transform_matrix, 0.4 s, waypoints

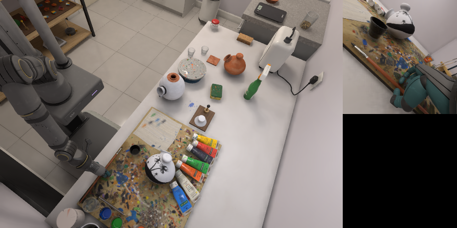R 454 -176 751, 0 4 -100, 100 -4 0, 7, tips 15 25 90, 15 54 92, 5 36 62. Base. Camera 750 -212 1633, -18 46 -87, 87 49 8
matrix: 0.044 0.999 0.003 0.454 0.998 -0.044 0.042 -0.176 0.042 0.002 -0.999 0.751; gripper: 0.007; thumb: 0.015 0.025 0.090; index: 0.015 0.054 0.092; middle: 0.005 0.036 0.062
base: 0.000 0.000 0.000

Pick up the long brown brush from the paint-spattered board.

matrix: 0.044 0.999 0.004 0.454 0.998 -0.044 0.041 -0.177 0.042 0.002 -0.999 0.786; gripper: 0.008; middle: 0.005 0.036 0.063
